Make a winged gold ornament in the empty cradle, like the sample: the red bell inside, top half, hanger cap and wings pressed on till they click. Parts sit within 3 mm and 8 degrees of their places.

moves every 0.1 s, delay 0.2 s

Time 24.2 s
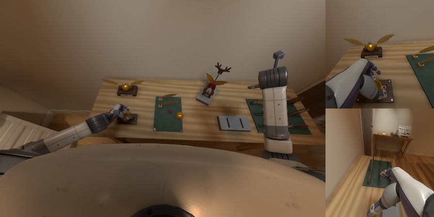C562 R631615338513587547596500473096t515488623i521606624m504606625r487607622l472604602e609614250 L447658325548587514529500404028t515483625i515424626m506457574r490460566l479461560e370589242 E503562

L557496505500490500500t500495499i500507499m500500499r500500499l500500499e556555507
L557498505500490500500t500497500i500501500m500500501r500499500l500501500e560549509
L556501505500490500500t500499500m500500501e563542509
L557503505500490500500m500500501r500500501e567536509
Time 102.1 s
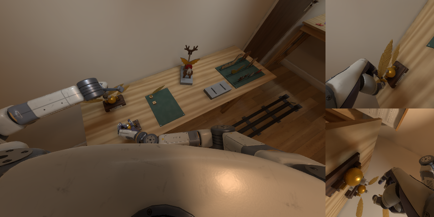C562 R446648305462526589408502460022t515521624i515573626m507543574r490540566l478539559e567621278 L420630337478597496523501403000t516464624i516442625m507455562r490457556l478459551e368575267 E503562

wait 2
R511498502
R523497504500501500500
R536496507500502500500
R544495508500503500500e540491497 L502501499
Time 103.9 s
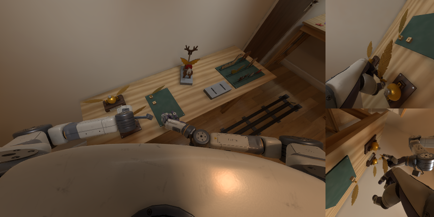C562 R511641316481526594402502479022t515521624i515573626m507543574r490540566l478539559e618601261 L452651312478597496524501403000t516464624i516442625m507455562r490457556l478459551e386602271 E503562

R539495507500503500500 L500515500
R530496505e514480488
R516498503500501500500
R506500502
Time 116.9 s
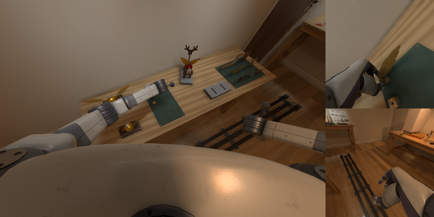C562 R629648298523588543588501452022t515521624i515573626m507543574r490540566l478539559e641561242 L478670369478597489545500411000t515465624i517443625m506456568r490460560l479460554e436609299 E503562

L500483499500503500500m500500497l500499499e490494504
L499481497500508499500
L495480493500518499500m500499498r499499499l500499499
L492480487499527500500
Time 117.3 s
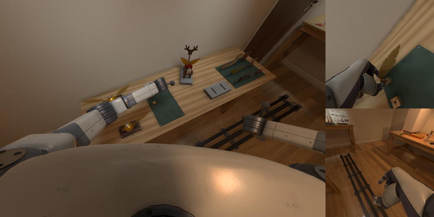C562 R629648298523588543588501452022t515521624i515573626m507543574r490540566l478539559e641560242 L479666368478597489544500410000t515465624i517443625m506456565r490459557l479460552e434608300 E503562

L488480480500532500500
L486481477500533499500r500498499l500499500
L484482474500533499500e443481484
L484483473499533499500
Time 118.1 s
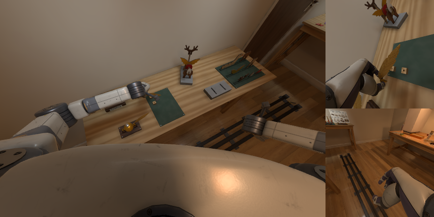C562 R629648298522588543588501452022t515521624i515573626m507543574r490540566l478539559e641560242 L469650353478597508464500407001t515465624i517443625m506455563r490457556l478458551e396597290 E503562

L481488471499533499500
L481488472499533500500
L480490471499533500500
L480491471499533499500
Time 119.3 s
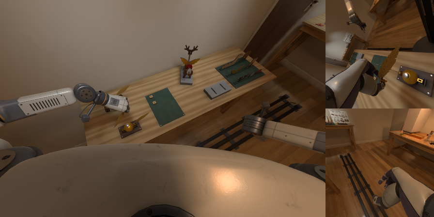C562 R629648298523588543588501452022t515521624i515573626m507543574r490540566l478539559e641561242 L447639317504597522402499521001t515465624i517443625m506455563r490457556l478458551e364562265 E503562

L484515478499533500500e503503508
L486521480499533500500
L489530485499532501500
L492537489499529501500
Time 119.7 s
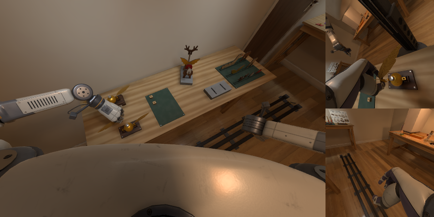C562 R629648298523588543588501452022t515521624i515573626m507543574r490540566l478539559e641561242 L440643307514598517423500564001t515465624i517443625m506455563r490457556l478458551e364562265 E503562

L496536494500518501500
L498529498500508501500
L499517499t502489497
L500506500500500500500
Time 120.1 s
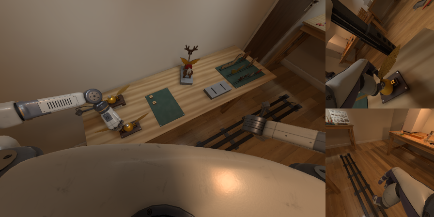C562 R629648298523588543588501452022t515521624i515573626m507543574r490540566l478539559e641560241 L437656301519598510453500588001t515465624i517443625m506455563r490457556l478458551e368569272 E503562

hold
hold
hold
hold
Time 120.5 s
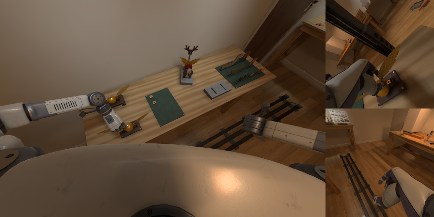C562 R629648298523588543588501452022t515521624i515573626m507543574r490540566l478539559e641560242 L437660301519598510454500589001t516465624i517443625m506455563r490457556l478458551e370571273 E503562

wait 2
L500501501499501501500
L500503501
L500504501
L500505500
L500505500
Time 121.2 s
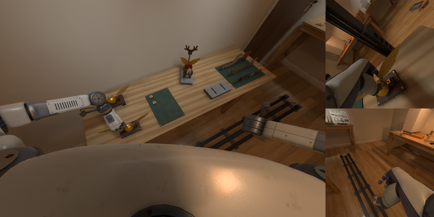C562 R629648298523588543588501452022t515521624i515573626m507543574r490540566l478539559e641560242 L437661302518598509455500589001t516465624i517443625m506455563r490457556l478458551e370572274 E503562

L500505500
L500505500
L500505500
L500505500
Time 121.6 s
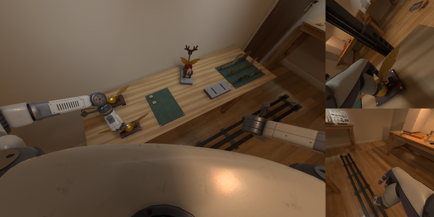C562 R629648298523588543588501452022t515521624i515573626m507543574r490540566l478539559e641560242 L437663302518598509455500589001t516465624i517443625m506455563r490457556l478458551e371573274 E503562

L500505500
L500505500
hold
L500502499
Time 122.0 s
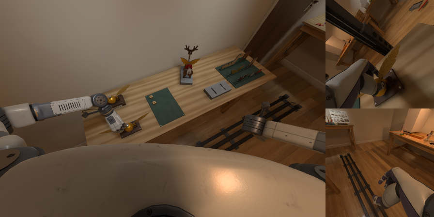C562 R629648298523588543588501452022t515521624i515573626m507543574r490540566l478539559e641560242 L437665302518598509455500589001t516465624i517443625m506455563r490457556l478458551e371574275 E503562

hold
L500500500
hold
hold
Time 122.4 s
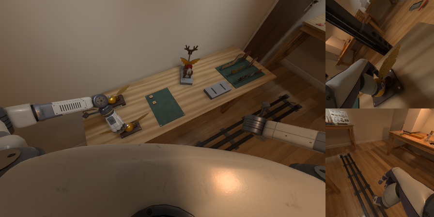C562 R629648298523588543588501452022t515521624i515573626m507543574r490540566l478539559e641560242 L437666301518598509455500589001t516465624i517443625m506455563r490457556l478458551e371574275 E503562

hold
Lt501495499i500505499
Lt499500500i500501500
Lt500502500i500498500
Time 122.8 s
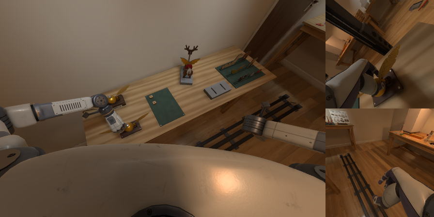C562 R629648298523588543588501452022t515521624i515573626m507543574r490540566l478539559e641560242 L437666302518598509455500589001t516465624i517443625m506455563r490457556l478458551e371574275 E503562

Lt500504500i500496500
Lt500508500i499491500m500500502r500501502l500501501
Lt500508500m500503504r500502505l501502505
Lt500505500m500501507r500501504l500501503
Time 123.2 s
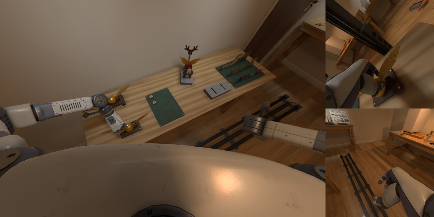C562 R629648298523588543588501452022t515521624i515573626m507543574r490540566l478539559e641560242 L437666302518598509455500589004t515467624i517440625m506455563r490457556l478458551e371574275 E503562

Lm500500504r500502506l501501506
Lm500500503r500501505l500501504
Lm500500502
L500497500
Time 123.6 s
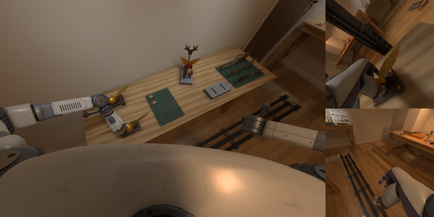C562 R629648298523588543588501452022t515521624i515573626m507543574r490540566l478539559e641560242 L437666302518598509455500589014t515474624i516432626m506457569r490458561l478460555e371574275 E503562

L500491500m500500502r500500502l501500501
L499486502m500500502l501500501
L497485506m500500502
L495488510m500500502
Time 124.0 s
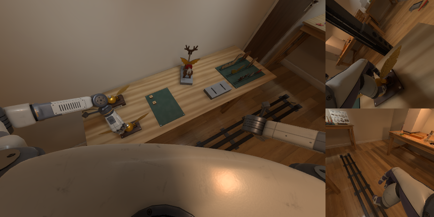C562 R629648298523588543588501452022t515521624i515573626m507543574r490540566l478539559e641560242 L437664301518598509455500589014t515474624i516432626m506457571r490459565l478461559e371574274 E503562

L494495513m500500502
L495500510m500499502
L498501505
hold
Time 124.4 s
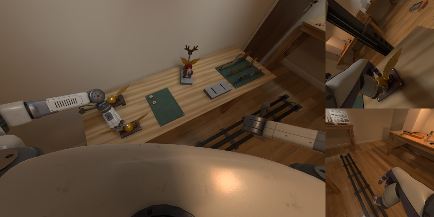C562 R629648298523588543588501452022t515521624i515573626m507543574r490540566l478539559e641560242 L435660305518598509455500589014t515474624i516432626m506457573r490459566l479461559e370572275 E503562

hold
hold
hold
hold
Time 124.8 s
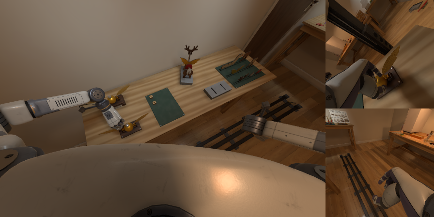C562 R629648298523588543588501452022t515521624i515573626m507543574r490540566l478539559e641560242 L434660306518598509455500589015t515474624i516432626m506456574r490459566l479461559e371572275 E503562

hold
L500503501
L500507501
L500509501
L499509501
L499508501
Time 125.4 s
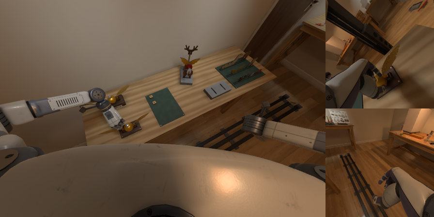C562 R629648298523588543588501452022t515521624i515573626m507543574r490540566l478539559e641560242 L434661307518598509455500589015t515474624i516432626m506456574r490459566l479461559e371573275 E503562

L499510501
Li500499500
hold
L499503502
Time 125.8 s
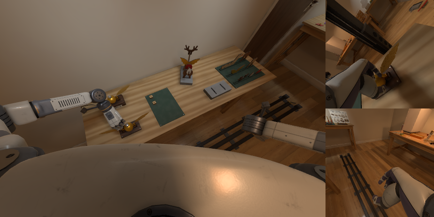C562 R629648298522587543588501452022t515521624i515573626m507543574r490540566l478539559e641561242 L434663307518598508455501589014t515474624i515433625m506456574r490459566l479461559e371574277 E503562

L499498501i500498501
L500493500
L500489499
L501491499i500501500e498493500
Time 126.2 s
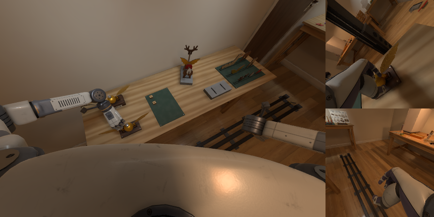C562 R629648298522588543588501452022t515521624i515573626m507543574r490540566l478539559e641560242 L434663307518598508455501589015t515474624i515432625m506456574r490459566l479461559e371574276 E503562

hold
hold
hold
hold
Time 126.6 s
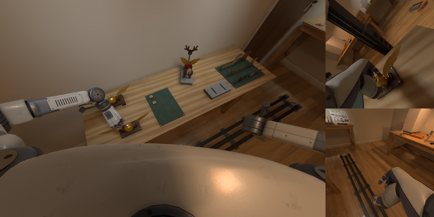C562 R629648298523588543588501452022t515521624i515573626m507543574r490540566l478539559e641561242 L434660307518598509455500589015t515474624i515432626m506456574r490459566l479461559e371572276 E503562

L500489500
L500477500
L499467500
L498463499
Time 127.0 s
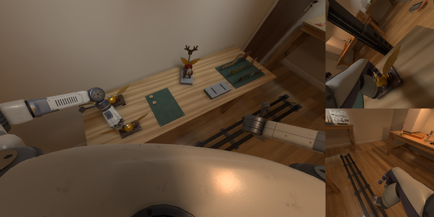C562 R629648298523588543588501452022t515521624i515573626m507543574r490540566l478539559e641561242 L434658306518598509455500589015t515474624i515432626m506456574r490459566l479461559e370571275 E503562

L497465499
L496472498
L498484498
hold
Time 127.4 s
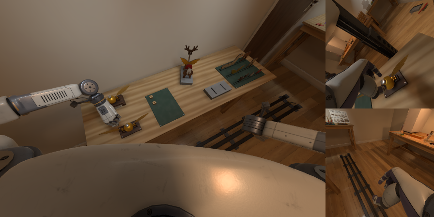C562 R629648298523588543588501452022t515521624i515573626m507543574r490540566l478539559e641561242 L434644306518598509455500589015t515474624i515432626m506456574r490459566l479461559e367565271 E503562

L500499501
hold
hold
hold
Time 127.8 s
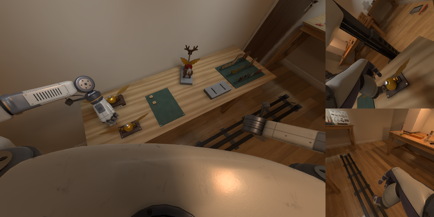C562 R629648298523588543588501452022t515521624i515573626m507543574r490540566l478539559e641561242 L433640306518598509455500589015t515474624i515432626m506456574r490459566l479461559e366564270 E503562

hold
hold
hold
hold
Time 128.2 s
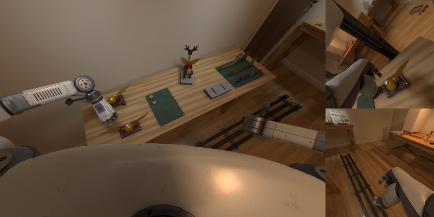C562 R629648298523588543588501452022t515521624i515573626m507543574r490540566l478539559e641561242 L433640306518598509455500589015t515474624i515432626m506456574r490459566l479461559e366564270 E503562

hold
hold
hold
hold
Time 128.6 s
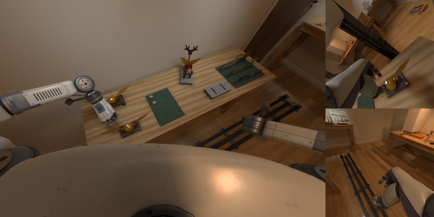C562 R629648298523588543588501452022t515521624i515573626m507543574r490540566l478539559e641561242 L433640306518598509455500589015t515474624i515432626m506456574r490459566l479461559e366564270 E503562

done
